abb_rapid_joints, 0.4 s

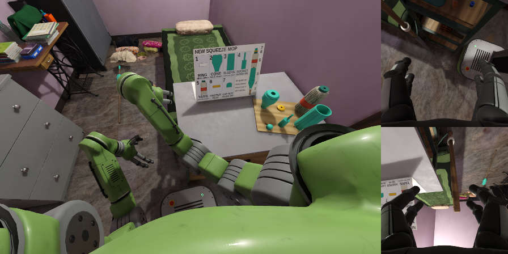R joints -39 17 38 85 87 148 63, 560 33 992, 58 -17 -80, 25 97 -2, 97, tips 18 -56 147, 18 57 147, -18 56 147, -18 -55 147. L joints 15 -25 39 107 141 155 130, 389 172 800, 14 -39 -91, -95 -32 -1, 126, tips 18 74 147, 18 -74 147, -18 -74 147, -18 74 147. Torso joints 627. Base. Camera 98 -15 1459, 50 -12 -86, -23 -97 0
T_ROB_R: MoveAbsJ [-39.2,16.5,37.9,85.4,87.1,148.4,62.9], vmax, fine, tool0;
T_ROB_R: g_MoveTo 96.9;
T_ROB_R: Set_thumb [18.4,-56.3,146.7];
T_ROB_R: Set_index [18.4,56.6,146.8];
T_ROB_R: Set_middle [-18.4,55.7,146.7];
T_ROB_R: Set_ring [-18.4,-55.4,146.7];
T_ROB_L: MoveAbsJ [14.9,-25.5,38.6,107.1,141.2,155.1,130.3], vmax, fine, tool0;
T_ROB_L: g_MoveTo 126.1;
T_ROB_L: Set_thumb [18.4,74.0,146.6];
T_ROB_L: Set_index [18.4,-74.1,146.5];
T_ROB_L: Set_middle [-18.4,-74.1,146.5];
T_ROB_L: Set_ring [-18.4,74.1,146.5];
Set_torso [627.5];
Set_base [0.0,0.0,0.0];

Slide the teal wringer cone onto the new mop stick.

T_ROB_R: MoveAbsJ [-32.2,6.4,26.9,99.4,99.2,134.3,76.2], vmax, fine, tool0;
T_ROB_R: g_MoveTo 96.6;
T_ROB_R: Set_thumb [18.4,-55.6,146.7];
T_ROB_R: Set_index [18.4,56.3,146.8];
T_ROB_R: Set_middle [-18.4,55.9,146.7];
T_ROB_R: Set_ring [-18.4,-55.7,146.7];
T_ROB_L: MoveAbsJ [14.9,-25.5,38.6,107.2,141.3,155.1,130.3], vmax, fine, tool0;
Set_base [0.1,0.1,0.0];
